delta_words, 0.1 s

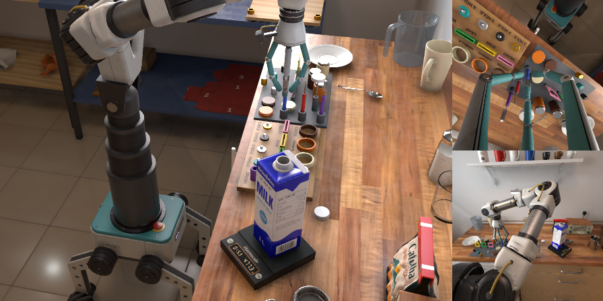R 156 762 1186, 0 100 0, 14 0 99, 21, tips 0 -17 199, 15 8 200, -15 8 200. Base. Camera 1770, 0 63 77, 100 0 0

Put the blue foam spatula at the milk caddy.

R down 14 tipaway 0 open 1t500500500i500500500m500500500 B500500500
